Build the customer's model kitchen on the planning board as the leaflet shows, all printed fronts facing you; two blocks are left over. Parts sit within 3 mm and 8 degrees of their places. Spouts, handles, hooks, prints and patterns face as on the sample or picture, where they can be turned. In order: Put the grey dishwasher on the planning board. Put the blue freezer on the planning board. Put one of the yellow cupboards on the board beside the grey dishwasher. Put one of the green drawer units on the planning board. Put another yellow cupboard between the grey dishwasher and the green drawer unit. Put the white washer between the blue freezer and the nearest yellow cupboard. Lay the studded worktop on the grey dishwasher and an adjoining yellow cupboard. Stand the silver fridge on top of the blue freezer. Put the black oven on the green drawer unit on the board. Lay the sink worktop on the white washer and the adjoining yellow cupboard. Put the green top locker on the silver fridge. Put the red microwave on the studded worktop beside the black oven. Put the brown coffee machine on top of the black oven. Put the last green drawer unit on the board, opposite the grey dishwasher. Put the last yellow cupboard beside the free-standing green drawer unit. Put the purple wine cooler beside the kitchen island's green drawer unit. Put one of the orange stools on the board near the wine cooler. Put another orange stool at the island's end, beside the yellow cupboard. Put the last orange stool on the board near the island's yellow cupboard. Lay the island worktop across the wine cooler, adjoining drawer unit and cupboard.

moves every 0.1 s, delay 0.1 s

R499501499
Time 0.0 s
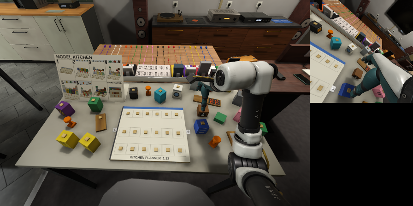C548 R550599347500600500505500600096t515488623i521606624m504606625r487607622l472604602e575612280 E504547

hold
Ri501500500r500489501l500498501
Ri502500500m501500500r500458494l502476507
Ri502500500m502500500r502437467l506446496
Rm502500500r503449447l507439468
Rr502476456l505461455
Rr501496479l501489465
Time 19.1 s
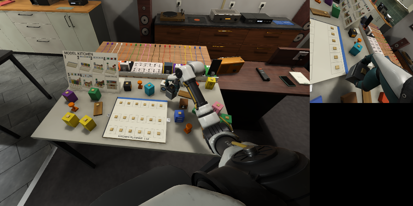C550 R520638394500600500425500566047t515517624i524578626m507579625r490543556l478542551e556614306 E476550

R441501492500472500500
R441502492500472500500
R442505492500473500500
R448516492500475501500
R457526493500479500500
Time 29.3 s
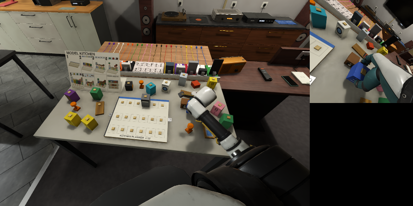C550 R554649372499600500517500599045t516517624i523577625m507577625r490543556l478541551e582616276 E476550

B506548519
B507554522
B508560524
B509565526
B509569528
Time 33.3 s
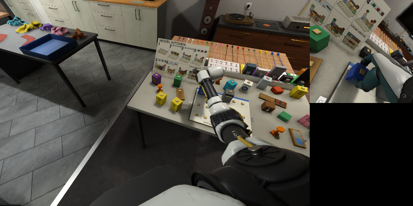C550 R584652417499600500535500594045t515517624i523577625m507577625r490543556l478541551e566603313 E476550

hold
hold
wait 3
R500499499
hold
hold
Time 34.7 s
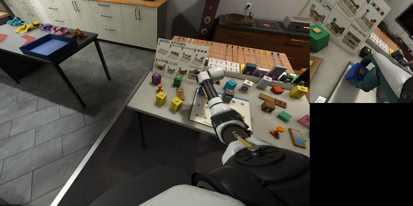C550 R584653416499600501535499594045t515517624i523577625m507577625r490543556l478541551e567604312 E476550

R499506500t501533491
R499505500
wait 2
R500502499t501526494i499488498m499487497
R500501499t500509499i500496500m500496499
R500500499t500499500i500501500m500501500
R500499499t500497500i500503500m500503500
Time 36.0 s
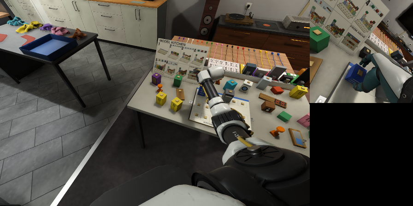C550 R584650416499600501535499594063t515507625i523586625m507585625r490542559l478541553e568604312 E476550

R468483491499503499500t500501500r500500504l500500503
R456494488499504500500r500500502l500500502
R449498487500504500500r500500502l500500502
R446501486500505500500
R445501486499505500500
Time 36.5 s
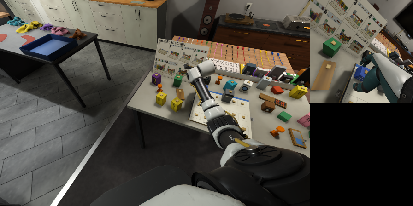C550 R567642412500600501539499592063t515508624i523586625m507585625r490541565l478539559e563609309 E476550

R445501486499505500500r500500501
R445501485499504500500
R444501485500504500500
R445501485500505500500
R445501485500505500500
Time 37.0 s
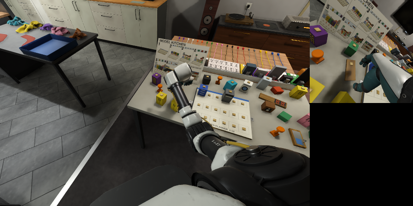C550 R540642404500600501547500588063t515508624i523586625m507585625r490541566l478539559e543616305 E476550

R446501485499504500500
R453501487499504500500
R459501489500503500500
R472501492500502500500
R482500495500502500500
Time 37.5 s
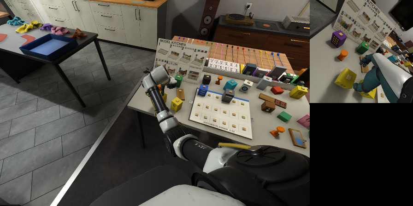C550 R514642397500600500554500584063t515508624i523586625m507585625r490541566l478539559e520616301 E476550

R492500497
hold
hold
hold
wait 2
R500501498
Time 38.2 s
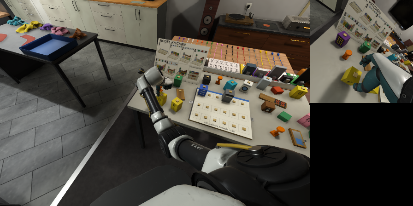C550 R511642396500600500555500583063t515508624i523586625m507585625r490541566l478539559e518616300 E476550

hold
hold
hold
R499506500500499500500
R499513500500498500500
R499521499500498500500
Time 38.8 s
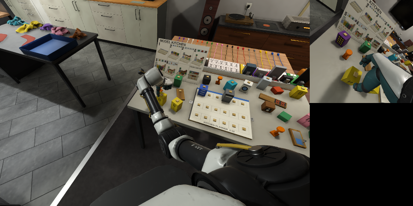C550 R511645396500600500554500584063t515508624i523586625m507585625r490541566l478539559e519616300 E476550

R499525499
R499524499
R499521499t500504500i500496500m500496500
R500514499t501508500r500500499
R500507499t500503500r500499500
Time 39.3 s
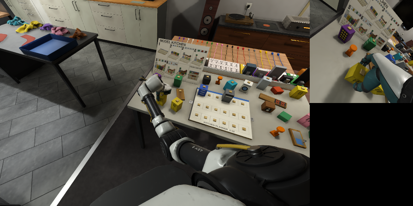C550 R510655396500600500553500585059t515510624i523584625m507583625r490541566l478539559e520618298 E476550

Rt500509499i500495500m500495499r500500499l500500499
R499501499t500499500i500499500m499500500r500500501l501500500
Rt500504500i500495500m500495500
Rt500504500i500498500m500498500
Rt501517497i500491499m500492498r500500498l500500498
Rt502529493i499486498m499488497r500500497
Rt503532491i499484497m499485496l500500497
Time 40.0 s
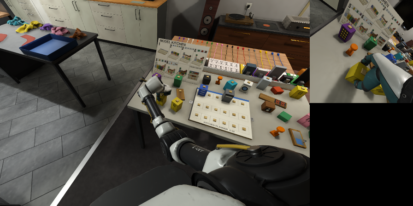C550 R510656396500600500553500585047t515517624i524578625m506578625r490540565l479539558e520618298 E476550

Rt503533491i498482497m500483496r500500497
Rr500500497l501501498
Rr500500497l501501498
Rr500500497l500501498
hold
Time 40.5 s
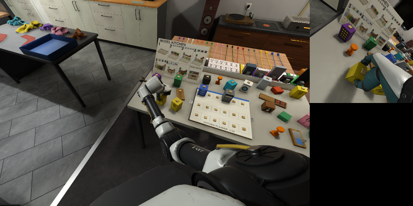C550 R510656396500600500553500585045t515517624i523577625m507577625r490540560l479540555e520618298 E476550

R499496499r500501497l500500498
R500490499
R504478500l500501498
R512465500r499501498l500501498
R522456501500499500500
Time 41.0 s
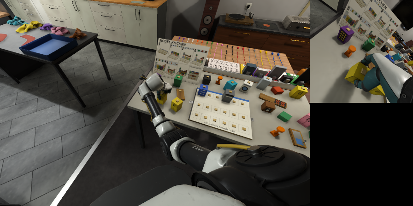C550 R513648396500600500553500585045t515517624i523577625m507577625r490541557l478541552e521617299 E476550

R531456501500498500500
R540460502500497500500m499484495r500502499
R546465503500497500500
R551474504500497500500
R554484504500497499500
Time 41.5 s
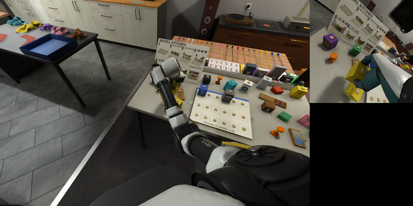C550 R533629398500600500549500587045t515517624i523577625m506577625r490543556l478542551e537616306 E476550

R557492504500497499500
R557497504500497500500
R558499504500497500500
R557500504500497500500
R558499504500497500500
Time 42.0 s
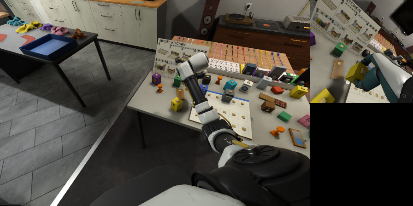C550 R559627401500600500545500589045t515517624i523577625m506577625r490543556l478542551e560612307 E476550

R557500504500497500500
R558500504500496500500
R558500505501496500500
R557499505501497500500
R555499504500497500500
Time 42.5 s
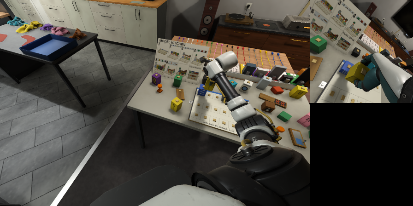C550 R588627405500600500539501592045t515517624i523577625m506577625r490543556l478542551e586599304 E476550

R549501504
R539506503500498499500
R525509502
R514509501501499499500
R504507500
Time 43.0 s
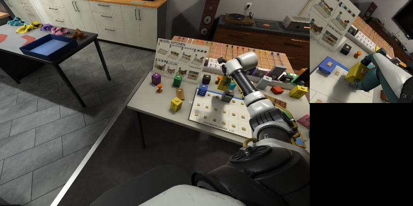C550 R609630407500600499535501593045t515517624i523577625m506577625r490543556l478542551e594590303 E476550

R500504500
hold
hold
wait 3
R498499500
hold
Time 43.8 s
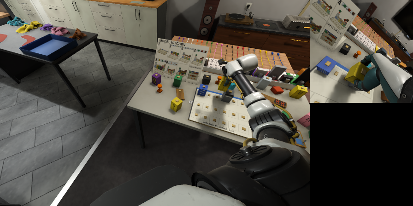C550 R610631407500600500535500594045t515517624i523577625m506577625r490543556l478542551e594591303 E476550

hold
R498500499
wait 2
R500502499
R500507499499500501500
R499519499
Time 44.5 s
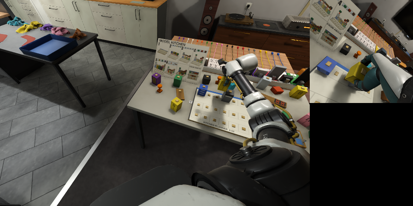C550 R609631407500600500535500594045t515517624i523577625m506577625r490543556l478542551e594591303 E476550

R498529500
R498534500
R499533500
R499530499
R499524499
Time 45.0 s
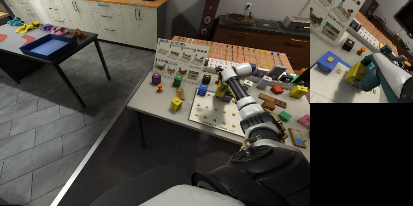C550 R609646407499600499535502594045t515517624i523577625m506577625r490543556l478542551e587597305 E476550

R499516499
R499510500
R499508499
R498507499
Rt502534490i500484497
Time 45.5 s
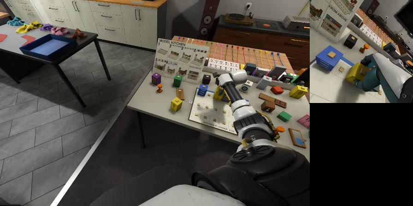C550 R610652407499600499535501594045t515517624i523577625m506577625r490543556l478542551e585599305 E476550

R499506499
hold
hold
hold
R498504499t501518497i499492499m500492499
R499502499t501500500i500500501m500499500
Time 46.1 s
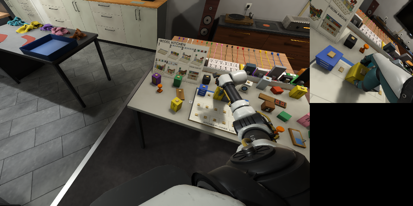C550 R610652408500600500535500594045t515517624i524577625m506577625r490543556l478542551e585599306 E476550

R499501500t500498500i500502500m500502500
R498499499t500496500i500504500m500504500
R498494499t500492499i500509499m500509500r500499502l500499501
R498486499t500493500i500507500r500496504l501497503
R494477500t500496500i500503500m500503500r500499505l500498505
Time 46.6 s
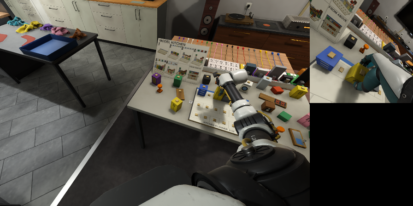C550 R610650407499600499535501594059t515510624i524584625m507584625r490543557l478541552e585598305 E476550

R488471500t500498500i500501500m500501500r500499503
R476477501r500501505l500500502
R464487501t500500501l501500502
R452497502500500500500t500501500
R444500503t500501500r500500502
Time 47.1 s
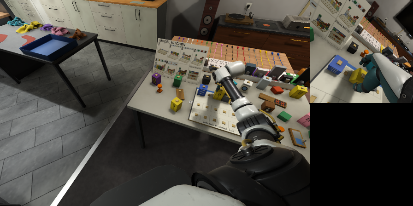C550 R596640407500600499535501593064t515507625i524586625m507586625r490541564l479539557e585600304 E476550

R439502504l500500502
R439501504r500499501
R440502503500501500500r500499501l500500502
R441502503
R441502503
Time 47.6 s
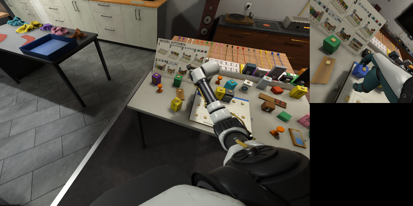C550 R569640409499600500536501593063t515508624i524586625m507586625r490540566l479539559e570608306 E476550

R440502503
R440502502
R440502502
R441502502500501499500
R443502503
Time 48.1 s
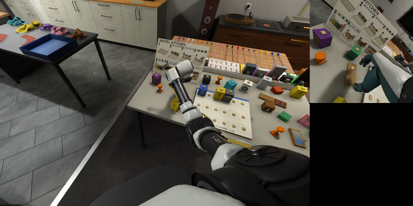C550 R539641410500600499537501593063t515508624i524586625m507586625r490540566l479539560e545613309 E476550

R446502502
R454501502
R466501501
R480501500
R491501499
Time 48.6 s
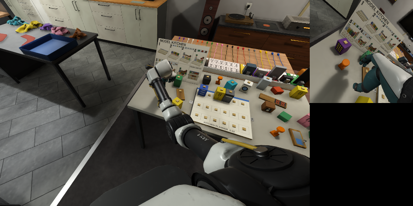C550 R517642411500600499537501593064t515508624i524586625m507586625r490540566l479539560e526610311 E476550

hold
hold
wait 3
R501501498
hold
hold
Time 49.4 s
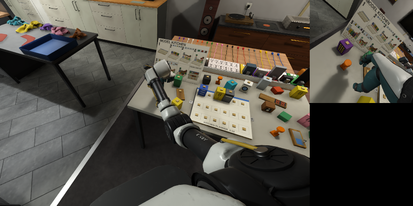C550 R516642411500600499537501593064t515508624i524586625m507586625r490540566l479539560e524609311 E476550

hold
B500499500
B504492500
B510480499
B517466498
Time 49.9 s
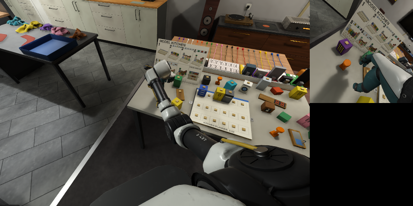C550 R516641411500600500537500593064t515508624i524586625m507586625r490540566l479539560e525609311 E476550

B522455498
B526449498
B526449498
B524453498
B519461499
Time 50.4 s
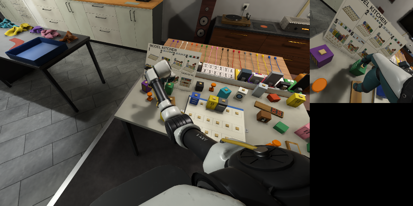C550 R516643410500600499537501593064t515508624i524586625m507586625r490540566l479539560e522609308 E476550

R496498496501500500500 B513473499
R498499496 B506487499
hold
hold
hold
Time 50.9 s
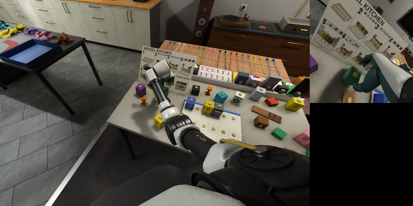C550 R515642410500600500537500593064t515508624i524586625m507586625r490540566l479539560e524610310 E476550

hold
hold
R501500500
hold
hold
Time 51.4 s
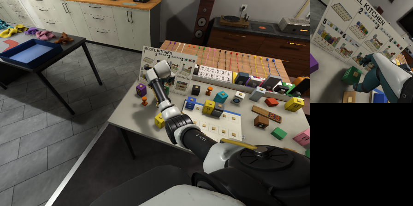C550 R516642410500600500537500593064t515508624i524586625m507586625r490540566l479539560e524610310 E476550

hold
hold
R500506500
R500513501500501500500
R500521500
